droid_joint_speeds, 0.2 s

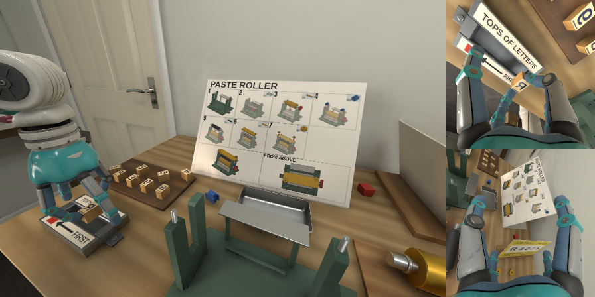R joints 16 67 3 128 -81 57 -103, 419 -253 310, 47 75 -47, 83 -55 -5, 126, tips 0 -73 123, 72 0 123, 0 72 123, -72 0 123. L joints 9 63 -20 133 -115 98 46, 289 342 67, 0 -5 -100, 100 -8 0, 23, tips 0 18 123, 76 0 122, 0 -19 123, -75 0 122. Torso joints 490. Camera 162 32 295, 84 31 -44, 35 -94 0

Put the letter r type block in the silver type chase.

[0.00, 0.00, 0.00, 0.00, 0.00, 0.00, 0.00, 0.00, 0.000, 0.000, 0.000, 0.000, 0.000, 0.000, 0.000, 0.000, 0.000, 0.000, 0.000, 0.000, -0.06, -0.11, -0.20, -0.13, -0.25, -0.14, -0.11, 0.93, 0.000, 0.000, 0.000, 0.000, 0.000, 0.000, 0.000, 0.000, 0.000, 0.000, 0.000, 0.000, 0.000]
